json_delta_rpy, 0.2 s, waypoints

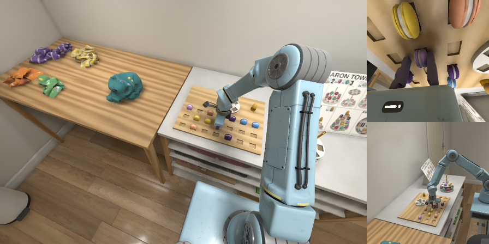R 525 192 31, 0 -1 -100, 100 0 0, 36. Base. Camera 8 209 712, 54 20 -82, 34 -94 0

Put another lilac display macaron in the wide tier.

{"arm": {"position": {"x": 0.0, "y": 0.1, "z": 0.1}, "grip": 0.27}, "base": {"forward": 0.0, "left": -0.2, "turn_left": 0.0}}
